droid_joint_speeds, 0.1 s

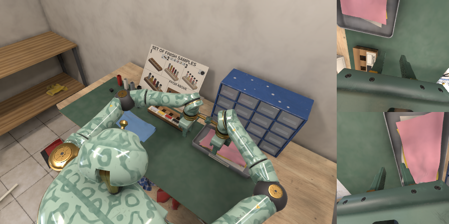R joints 109 27 -90 85 -123 116 111, 555 -134 114, 3 0 -100, 100 -2 3, 38. L joints 109 11 -90 74 -122 114 115, 554 27 114, 4 0 -100, -100 2 -4, 37. Torso joints 272. Base. Camera -14 -230 884, 58 39 -72, 59 -80 5

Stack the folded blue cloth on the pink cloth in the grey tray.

[0.00, 0.00, 0.00, 0.00, 0.00, 0.00, 0.00, 0.66, 0.00, 0.00, 0.00, 0.00, 0.00, 0.00, 0.00, 0.66, 0.000, 0.000, 0.261, 0.01]
